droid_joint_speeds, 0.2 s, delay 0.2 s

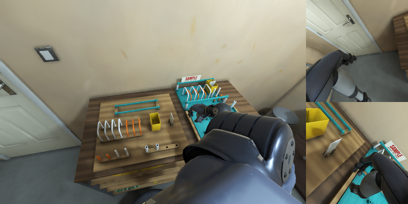R joints -35 17 47 115 47 -61 -19, 269 -523 119, 2 -2 -100, 97 -26 2, 28, tips 15 25 124, 24 68 126, 6 68 125, -9 40 66, -22 39 60. L joints 24 61 9 141 67 -107 42, 392 317 429, 0 0 -100, -100 0 0, 96, tips 15 12 123, 21 -106 124, 4 -106 125, -13 -107 122, -28 -104 102. Torso joints 849. Base. Head -41 49. Camera 109 -51 758, 50 -44 -75, -66 -75 0

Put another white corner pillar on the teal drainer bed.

[-0.06, -0.04, -0.61, 0.37, -0.09, -0.06, -0.29, 0.71, 0.000, 0.000, 0.000, 0.000, 0.000, 0.000, 0.000, 0.000, 0.000, 0.000, 0.000, 0.000, 0.000, 0.000, 0.000, 0.01, 0.00, -0.01, 0.00, 0.00, 0.00, 0.00, 0.00, 0.000, 0.000, 0.000, 0.000, 0.000, 0.000, 0.000, 0.000, 0.000, 0.000, 0.000, 0.000, 0.000, 0.000, 0.000, 0.000, 0.000, 0.000, 0.00, 0.00, 0.00]
